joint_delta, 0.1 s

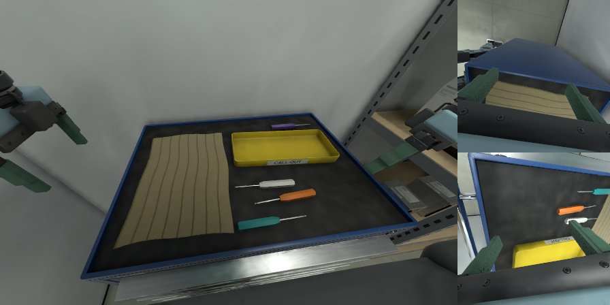R joints 64 93 -18 122 122 -89 18, 359 -365 101, 6 42 -90, -31 87 39, 110. L joints 140 59 -90 113 109 -103 -35, 433 288 130, 1 0 -100, 100 -2 1, 110. Torso joints 406. Base. Camera 193 -11 353, 69 -9 -72, -13 -99 0

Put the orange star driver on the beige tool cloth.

R571441436507487488467500 L488501504501494502500500 T504
